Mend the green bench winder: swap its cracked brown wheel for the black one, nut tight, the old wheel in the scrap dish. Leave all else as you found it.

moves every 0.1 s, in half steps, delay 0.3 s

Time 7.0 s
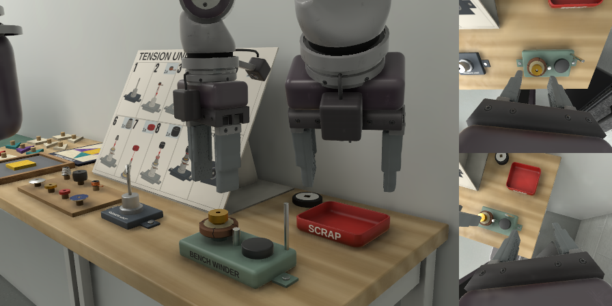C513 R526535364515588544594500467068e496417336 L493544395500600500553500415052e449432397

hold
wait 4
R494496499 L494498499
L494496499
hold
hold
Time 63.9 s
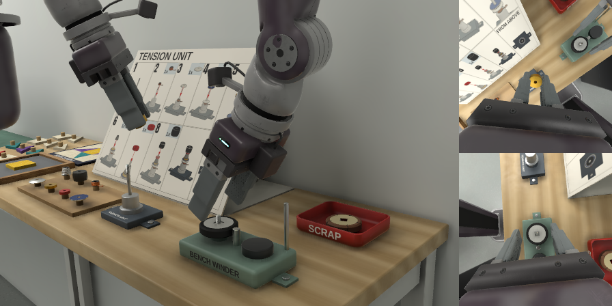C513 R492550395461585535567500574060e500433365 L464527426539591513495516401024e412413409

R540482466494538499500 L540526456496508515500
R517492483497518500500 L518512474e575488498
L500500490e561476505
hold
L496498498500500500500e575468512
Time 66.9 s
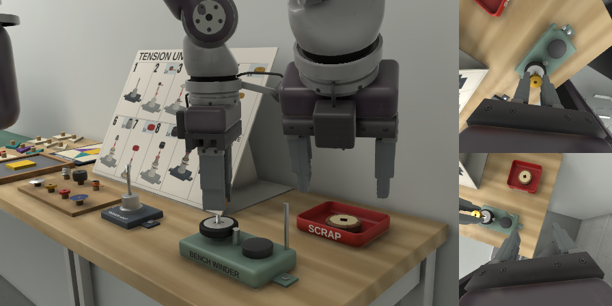C513 R525536364515588544594501467066e496418336 L493550395500600501476500403024e447441396

hold
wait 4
R495498504 L497498502
hold
hold
hold
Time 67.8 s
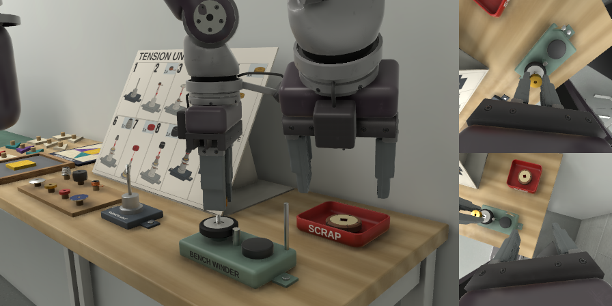C513 R525536364515588544594500467066e496418336 L493550395500600501476500403024e447441396

L497502500
L497506500
L497508500
L497510500
L497512500
L497512500
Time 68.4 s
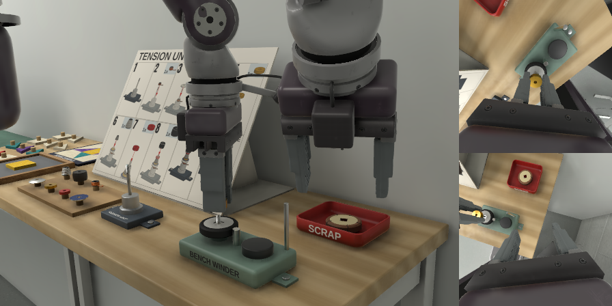C513 R525536364515588544594500467066e496418336 L493551395500600501476500403024e447442397

L498510501
L496506501
hold
hold
L497502500500544500500
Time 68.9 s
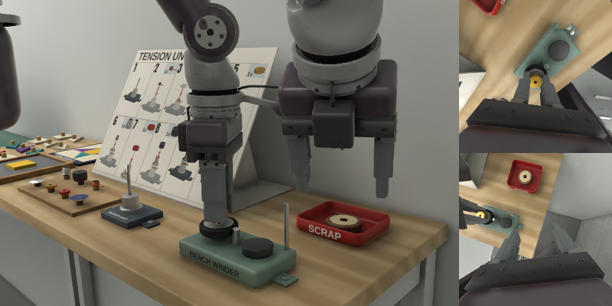C513 R525536364515588544594500467066e496418336 L494554395500600500476500403024e448445397

L497502500498588501500
L497502500498604501500
L497502500498606501500
L496502501498606501500
L496502501498606501500
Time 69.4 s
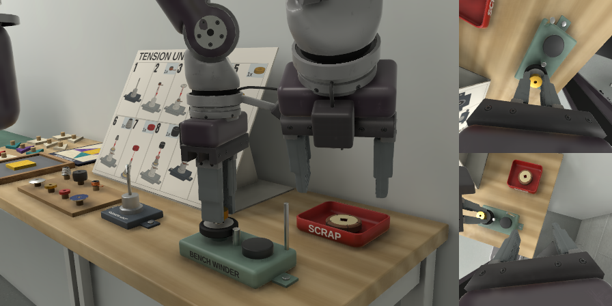C513 R524536364515588544594500467066e496419336 L494555395500600501447500415024e448445396

L496502501498606501500
L496502501497606502500
L496502501497606502500
L496502501498606501500
L496502501498606501500
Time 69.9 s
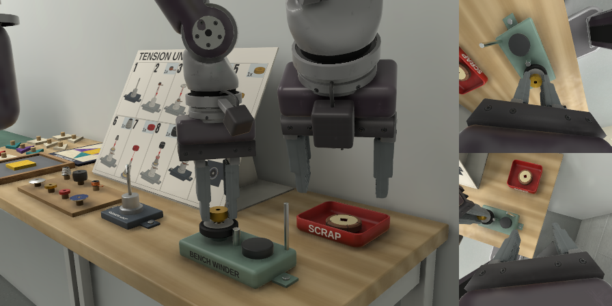C513 R524536364515588544594500467066e496418336 L493555395501600501400501495024e448444396

L496502501498606501500
L496502501498608501500
L496502501498608501500
L496502501498606501500
L496502501498606501500
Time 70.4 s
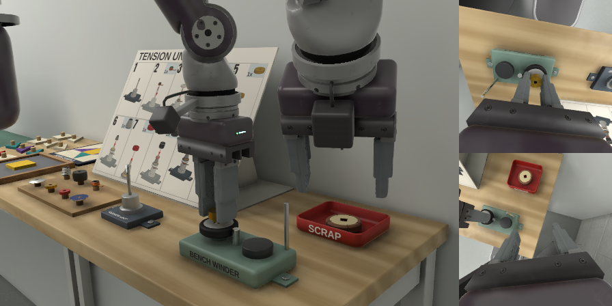C513 R524536364515588544594500467066e496418336 L493555395501600500440500580024e448444397

L497502502498606501500
L497502502498606501500
L497502502498606501500
L497502502498606501500
L498502501498606501500
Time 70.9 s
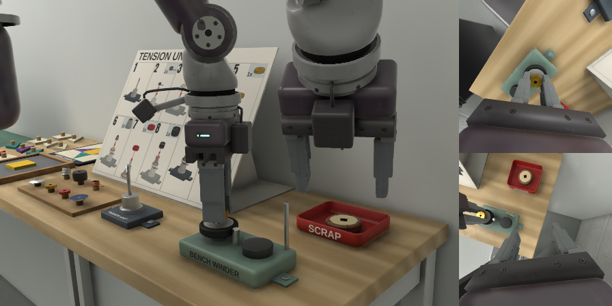C513 R524536364515588544594500467066e496418336 L493555395500600500533500595024e448444397

L498502501498606501500
L497502500498606501500
L497502500498606501500
L497502500498608501500
L497502500498608501500
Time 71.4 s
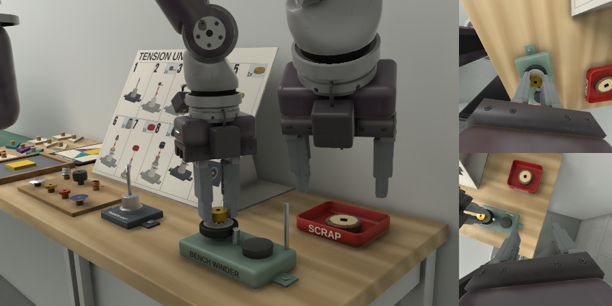C513 R524536364515588544594500467066e496418336 L493555396500600501596500526024e448444397

L497500500498606501500
L497498500498606501500
L497496500498606501500
L497494500498598501500
L497494500498562501500
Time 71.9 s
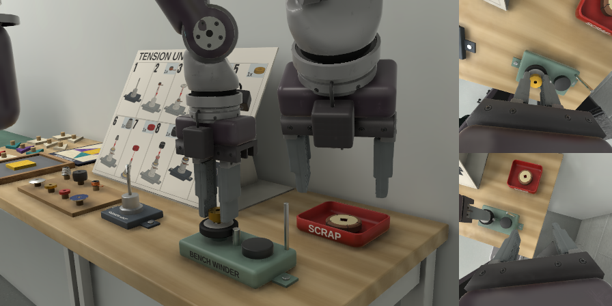C513 R524536364515588544594500467066e496418336 L493555395500600501576500435024e448444397

hold
L497494500500504500500
hold
hold
L497494500500500500510
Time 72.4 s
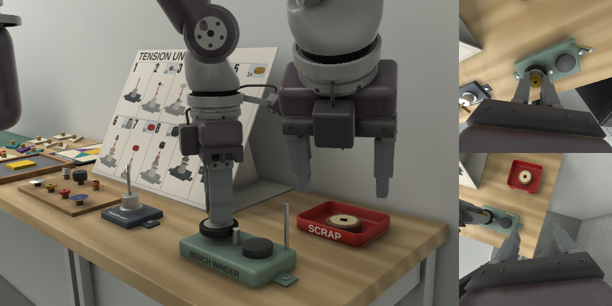C513 R525536364515588544594500467066e496418336 L494555395500600500519500402024e448444397

hold
hold
hold
L497500502500492500500
L497500502500456500500
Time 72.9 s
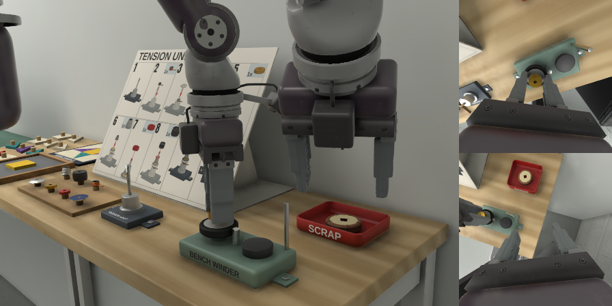C513 R525536364515588544594500467066e496418336 L494554395500600501518501402034e448444396

L497500500500416500500
L497498500502398499500
L497498500502394499500
L497498500502394499500
L497498500502394499500
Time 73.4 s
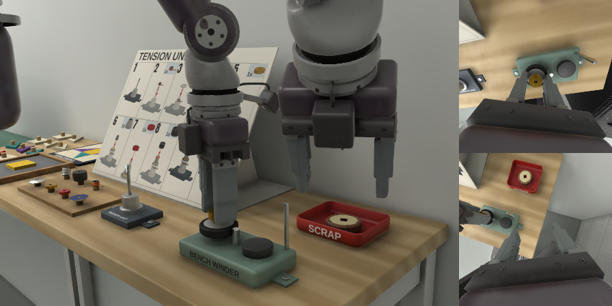C513 R525536364515588544594500467066e496418336 L493554396500600500539500408034e448444397

L497498500502394499500
L497500500500394500500
L497500500500396500500
L497498500502394499500
L497498500502394499500
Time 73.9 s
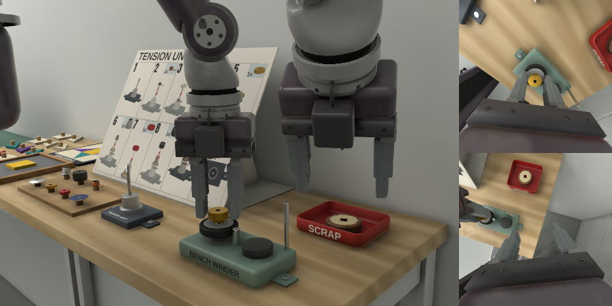C513 R525536364515588544594500467066e496418336 L494554395500600501598500482034e448444397

L496498501500394500500
L496498501500394500500
L497498500502394499500
L497498500502394499500
L497498500500396500500
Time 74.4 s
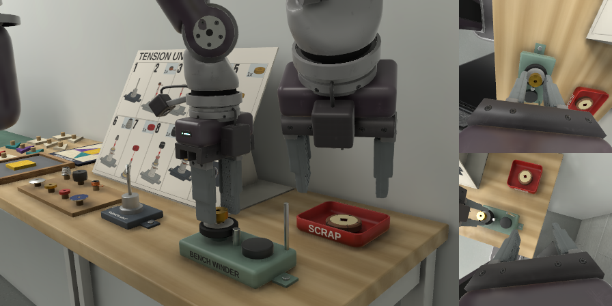C513 R525536364515588544594500467066e496418336 L493555395500600501570499571034e448444397

L497500500500396500500
L498500501502394499500
L498498501502394499500
L497498500502394499500
L497498500500394500500
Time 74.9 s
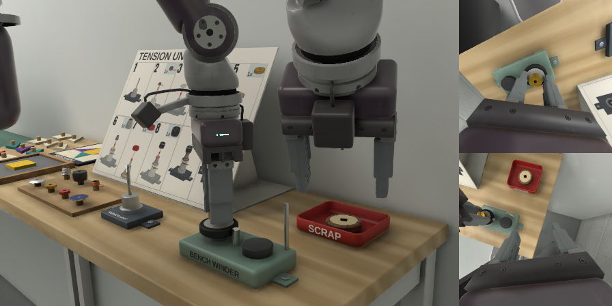C513 R524536364515588544594500467066e496418336 L493555395500600500470500596034e448444397

L497498500500394500500
L497498500502394499500
L497498500502394499500
L497498500502394499500
L497498500502394499500
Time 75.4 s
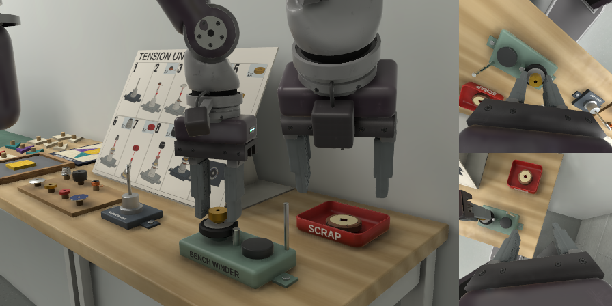C513 R524536364515588544594500467066e496418336 L493555395500600500407500537034e449444397

L496498501502396499500
L496498501502402499500
L497498500502438499500
L497500500500478500500
hold
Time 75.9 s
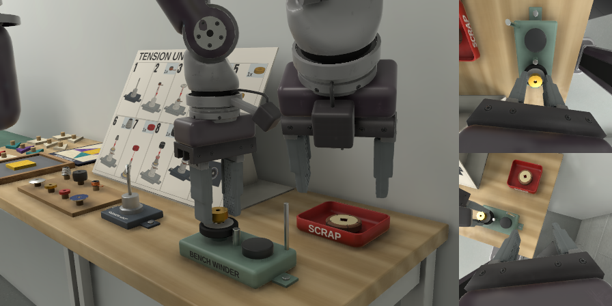C513 R525536364515588544594500467066e496418336 L493555395500600500423500436034e449444397

L498498501500500500466
hold
hold
hold
L497498500500508500500
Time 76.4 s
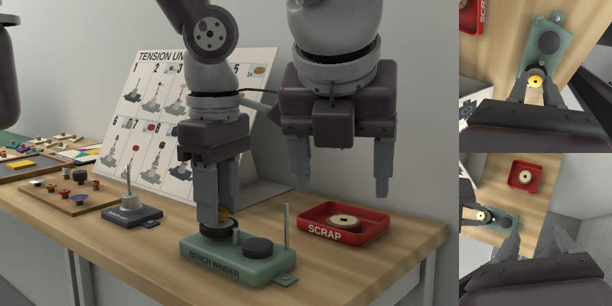C513 R525536364515588544594500467066e496418336 L493555395500600500444500417026e449444397

L497498500500544500500
L497498500499582498500
L497498500497602500500
L497498500498606501500
L497498500498606501500
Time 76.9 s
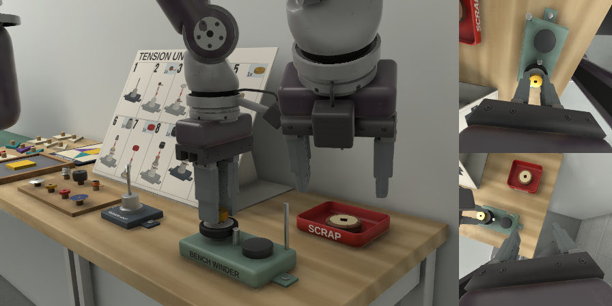C513 R525536364515588544594500467066e496418336 L493555395500600501427500431024e449444396

L497498500498606501500
L497498500498606501500
L497498500497604502500
L497498500497604502500
L496498501498606501500
